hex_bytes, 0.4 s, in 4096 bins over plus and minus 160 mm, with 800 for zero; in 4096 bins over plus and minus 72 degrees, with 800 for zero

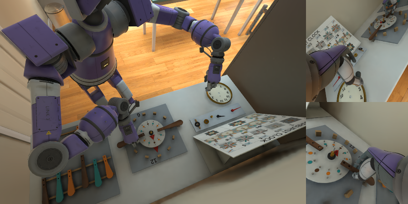R -75 747 189, 0 100 0, 38 0 -92, 13, tips 14 31 124, 24 58 125, 6 60 126, -10 43 56. L 316 666 470, 0 100 0, 8 0 100, 21, tips 17 -21 107, 17 -72 108, 6 -43 74, -10 -40 66. Base. Camera 785, 3 88 48, 100 -3 0

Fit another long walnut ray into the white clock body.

7F77F581A800800800DFC7DC74F83380884280C80185B81C800800800800800800800800800C62800800800800800800800800800800800800800800800
